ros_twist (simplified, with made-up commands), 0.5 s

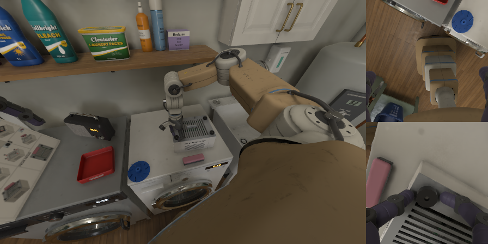R 396 -331 128, 0 0 -100, 99 -13 0, 32, tips 0 -25 146, 0 24 146. L 398 95 486, 0 0 -100, 0 -100 0, 126, tips 0 75 146, 0 -74 147. Base. Head -45 44. Camera 75 -60 647, 51 -51 -70, -71 -71 0

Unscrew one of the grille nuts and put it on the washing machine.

right_twist: {linear: {x: 0.001, y: 0.000, z: 0.000}, angular: {x: 0.00, y: 0.00, z: 0.24}}
right_gripper: {position: 0.008}
right_thumb: {thumb_x: 0.000, thumb_y: 0.006, thumb_z: 0.000}
right_index: {index_x: 0.000, index_y: -0.006, index_z: 0.000}
left_twist: {linear: {x: 0.000, y: 0.000, z: 0.000}, angular: {x: 0.00, y: 0.00, z: 0.00}}
left_gripper: {position: 0.126}
left_thumb: {thumb_x: 0.000, thumb_y: 0.000, thumb_z: 0.000}
left_index: {index_x: 0.000, index_y: 0.000, index_z: 0.000}
cmd_vel: {linear: {x: 0.000, y: 0.000}, angular: {z: 0.000}}
head: {pan: 0.00, tilt: 0.00}
